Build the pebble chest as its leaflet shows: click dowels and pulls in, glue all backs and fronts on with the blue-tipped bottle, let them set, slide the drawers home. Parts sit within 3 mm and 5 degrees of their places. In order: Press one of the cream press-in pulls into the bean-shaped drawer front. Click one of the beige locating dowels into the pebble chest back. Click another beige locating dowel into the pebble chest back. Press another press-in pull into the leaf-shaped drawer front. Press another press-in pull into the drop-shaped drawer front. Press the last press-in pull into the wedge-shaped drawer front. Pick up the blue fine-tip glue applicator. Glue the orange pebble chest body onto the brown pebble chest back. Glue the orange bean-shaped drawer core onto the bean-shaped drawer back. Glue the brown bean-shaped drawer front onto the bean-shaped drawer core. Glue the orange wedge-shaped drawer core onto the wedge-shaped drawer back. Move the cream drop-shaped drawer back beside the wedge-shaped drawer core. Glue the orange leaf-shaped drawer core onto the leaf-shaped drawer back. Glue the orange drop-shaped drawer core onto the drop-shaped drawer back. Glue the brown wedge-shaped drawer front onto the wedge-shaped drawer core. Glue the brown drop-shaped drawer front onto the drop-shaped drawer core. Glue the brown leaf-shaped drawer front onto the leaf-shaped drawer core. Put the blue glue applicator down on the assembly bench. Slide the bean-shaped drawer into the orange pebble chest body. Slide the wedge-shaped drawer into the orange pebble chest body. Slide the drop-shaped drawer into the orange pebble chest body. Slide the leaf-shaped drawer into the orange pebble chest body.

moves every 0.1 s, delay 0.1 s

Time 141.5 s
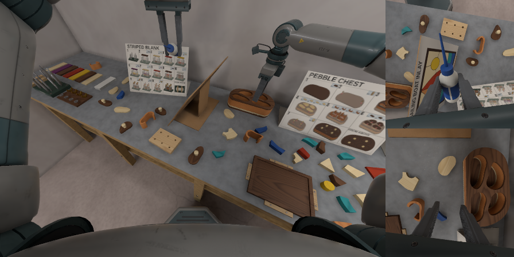C553 R578607380500600500563500578048e628538311 L479556382500600500401500516037e413509330 E500552

R499499499
hold
R499500500
hold
R499499499
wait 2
B500499498
B499497488
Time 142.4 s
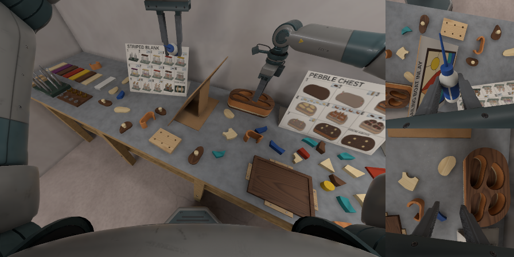C553 R578607380500600500563500578048e628538311 L479556382500600500401500516037e413509330 E500552

B498493473
B497488457
B496484444
B494482434
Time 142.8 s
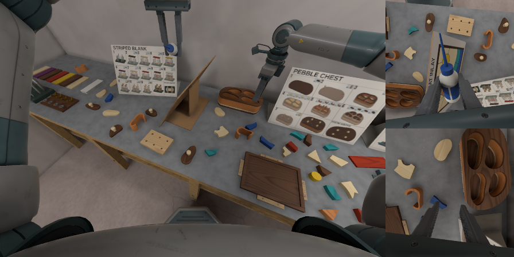C553 R578607380501600500563500578048e626538313 L479557382501600500401501516037e411509329 E500552

B494480428
B494480426
B494481429
B494483435
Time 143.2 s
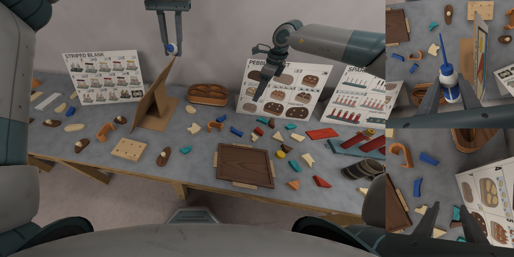C553 R578607380500600500563500578048e624538314 L479556382500600500401500516037e408508328 E500552

B496485446
B497489459
B498494475
B499497488
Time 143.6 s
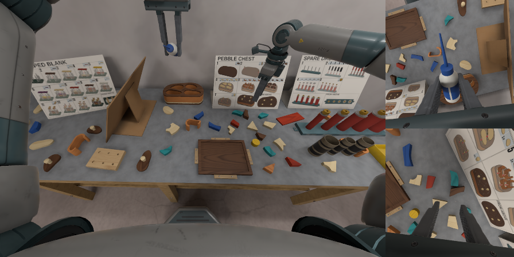C553 R577607380500600500563500578048e625538312 L478556382500600500401500516037e410508330 E500552

B501497487
B502493474
R503500499 B503489458
R506501499500501501500 B503484444
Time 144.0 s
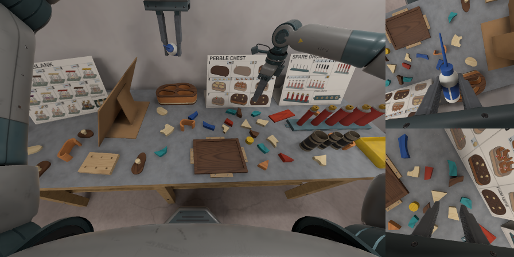C553 R578607380501600500563500578048e627538313 L479557382501600500401501516037e412509329 E500552

B503481434
B503480428
B503481427
B503481429
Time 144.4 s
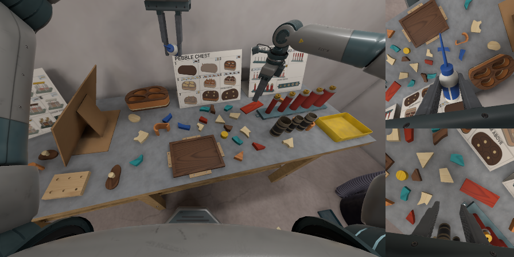C553 R578608380500600499563500577048e623538314 L479556382500600500401500516037e408508327 E500552

B503483436
B503486446
B502490460
B501493475
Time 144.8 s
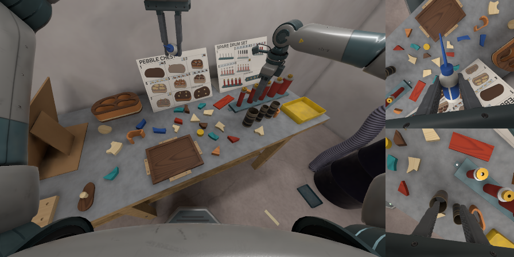C553 R577607380500600500563500577048e625538313 L478556382500600500401500516037e409508329 E500552

R497498498
hold
hold
hold
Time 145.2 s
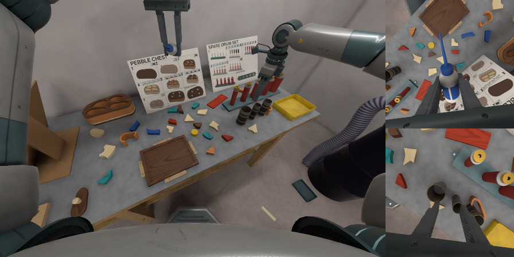C553 R577607380500600500563500578048e627538311 L478556382500600500401500516037e412509330 E500552

hold
hold
hold
hold
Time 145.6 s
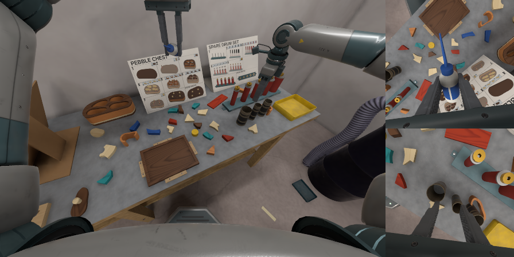C553 R578607380500600499563500577048e627538311 L479556382500600500401500516037e413509330 E500552

hold
R505499502500507500540
R513499507500516500540
R524499513500528500540
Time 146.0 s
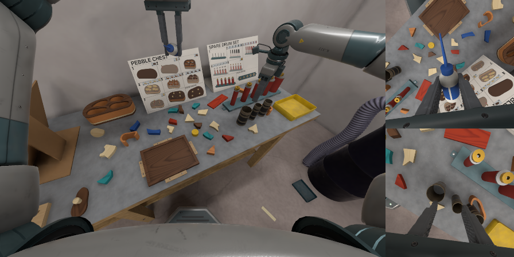C553 R579607381500600499566500576072e628538311 L479556382500600500401500516037e413509330 E500552

R532499517500538500538
R538500521501545500500
R540503522501548499500
R541515523501548499500
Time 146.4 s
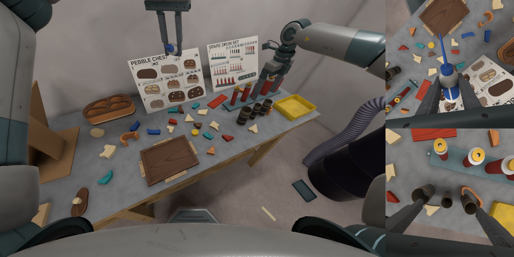C553 R589608386499600499590501543125e628539310 L479556382500600500401500516037e413509330 E500552

R539528522500546499500
R533539518500539499500e493517508
R525543513500531499500
R517537509501521499500
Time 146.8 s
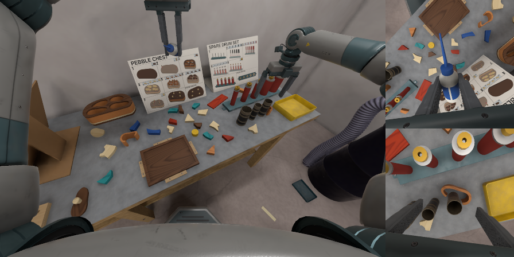C553 R601616393499600499600501496125e627542312 L479556382500600500401500516037e413508330 E500552

R511527505501513499500
R506515502501507499500
hold
hold
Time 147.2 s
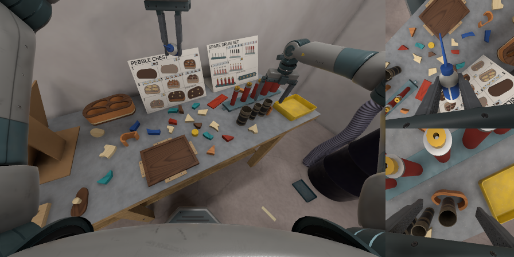C553 R605625395500600499598500481125e626547313 L479556382500600500401500516037e413508330 E500552

hold
hold
R499507499500501500500
R498515499
R498525499500502500500
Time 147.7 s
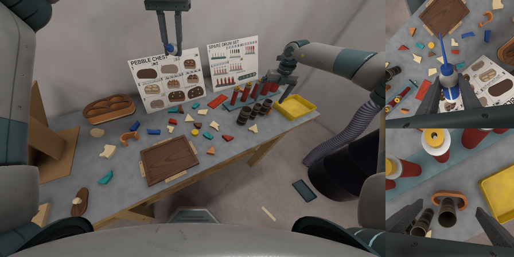C553 R605626395500600499598500480125e626547313 L479556382500600500401500516037e413508330 E500552

R498529499
R498530499
R498529499
R498524499
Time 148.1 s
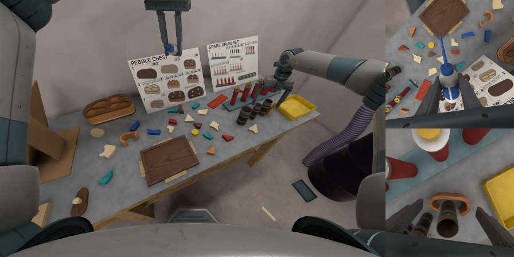C553 R605635395500600499598500478125e626551314 L479556382500600500401500516037e413508330 E500552

R499518499
R499510499501500500500
hold
hold
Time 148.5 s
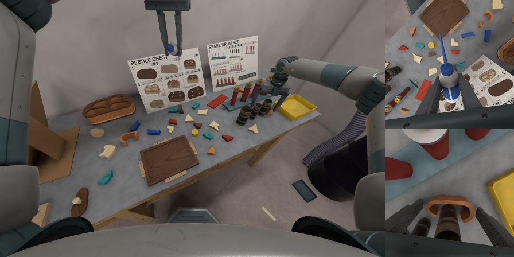C553 R605642395500600499598500478125e625555314 L479556382500600500401500516037e413508330 E500552

hold
hold
R499499498500500500460
R499498498500500500460
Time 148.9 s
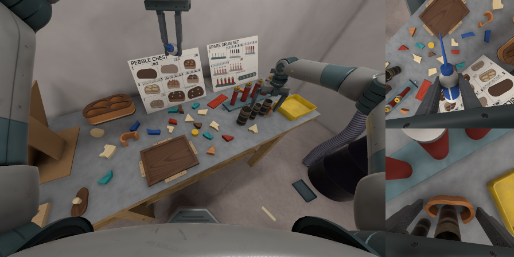C553 R605642395500600500598500478124e625555314 L479556382500600500401500516037e413508330 E500552

R499498498500500500460
R499498499500500500490
R499498499500500500490
R499498499500500500490
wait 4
R500490504
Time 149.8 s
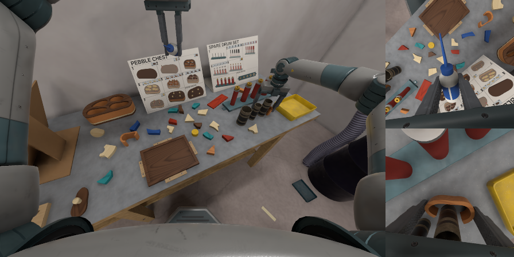C553 R605642395500600500598500478106e625555314 L479556382500600500401500516037e413508330 E500552

R501480509
R501469512
R501461511
R501449507
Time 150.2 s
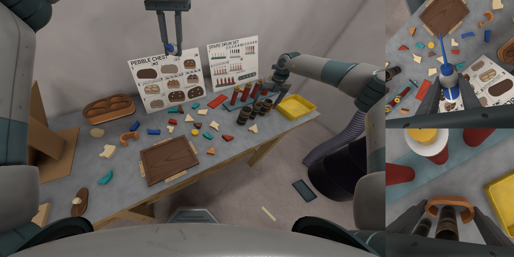C553 R605637398500600499598500478106e624554315 L479556382500600500401500516037e413508330 E500552

R500438502500499499500
R498430496500494499500
R496429488500487499500
R492439478500474500500e509471489
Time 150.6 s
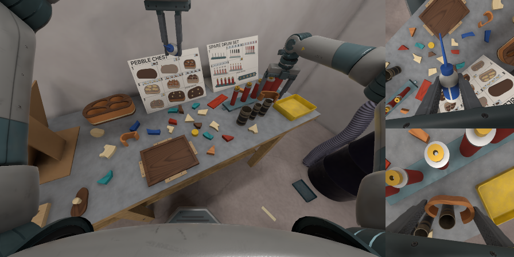C553 R605615399501600500599499483106e624543315 L479556382500600500401500516037e413508330 E500552

R490451469500462500500e515477484
R488464463499455500500e518483480
R488471462499453500500e518489480
R489477465499457500500e515492483
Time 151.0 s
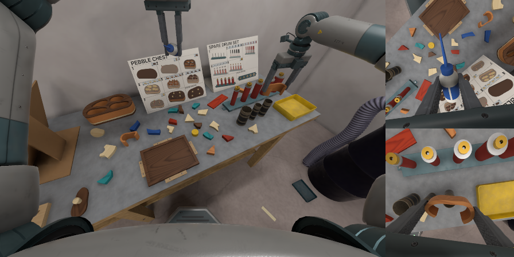C553 R602602389501600501596499527106e630536308 L479556382500600500401500516037e413509330 E500552

R490481470499462501500
R492486476499471500500
R493489483499480500500
R496493490499489500500
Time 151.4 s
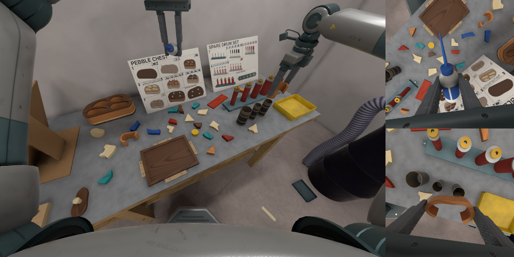C553 R600597382501600501582499557106e634535304 L479556382500600500401500516037e413509330 E500552

hold
hold
hold
hold
B499503503
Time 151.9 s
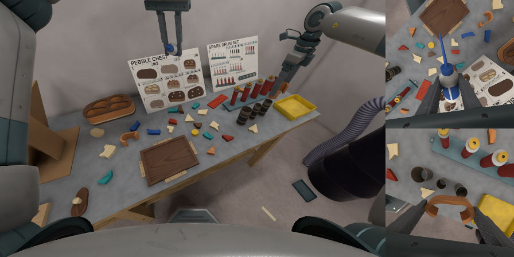C553 R599596380500600500578500563106e635534302 L479556382500600500401500516037e413509330 E500552

B497511515
B494522531
B491533546
B488542559
